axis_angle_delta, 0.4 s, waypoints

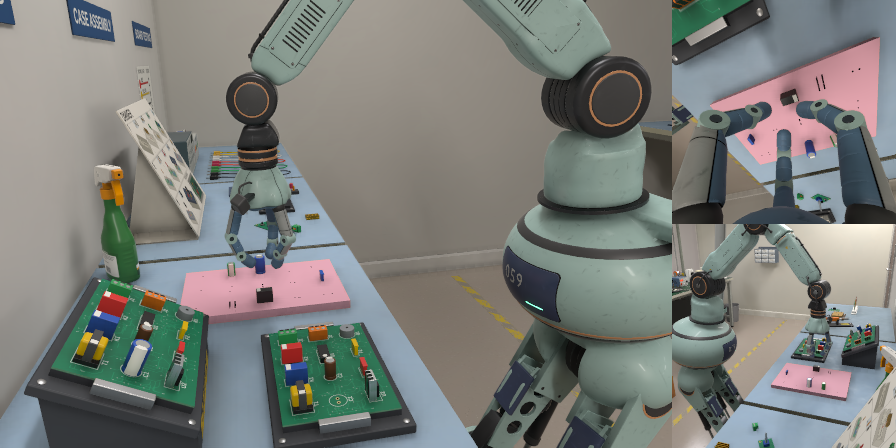R 490 -99 97, -1 -2 -100, 56 -83 1, 32, tips 0 -24 146, 21 12 147, -21 12 146. Base. Camera 587 687 400, -25 -92 -31, -96 27 -3

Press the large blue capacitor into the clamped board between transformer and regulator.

position: -0.4 -12.4 -2.1; rotation: 0.04 -0.02 1.00 18.6; gripper: 3.2; thumb: 0.0 0.1 0.0; index: 0.0 0.0 0.0; middle: 0.0 0.0 0.0
base: 0.0 0.0 0.0
